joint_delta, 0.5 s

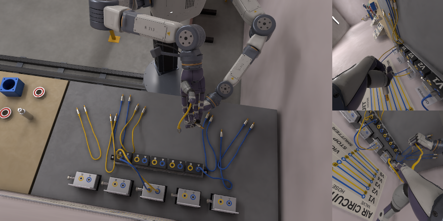R joints 130 27 -110 74 82 -74 -119, 730 -222 499, 96 -26 -8, -7 3 -100, 96, tips 15 -35 107, 21 129 108, 4 129 109, -12 130 105, -30 123 86. L joints 84 9 -102 66 7 13 -3, 687 -178 178, 81 -53 -24, 55 83 2, 0, tips 35 -64 103, 22 -43 65, 6 -40 64, -10 -38 59, -21 -38 55. Torso joints 710. Base. Camera 962 -377 1184, -36 12 -92, 34 94 -1

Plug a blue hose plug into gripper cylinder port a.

R481576544569472605640500t500500500i500500500m500500500r500500500l500501498 L500500502501499500499500t498500500i499501499m500500500r500500500l499500500 B500500500
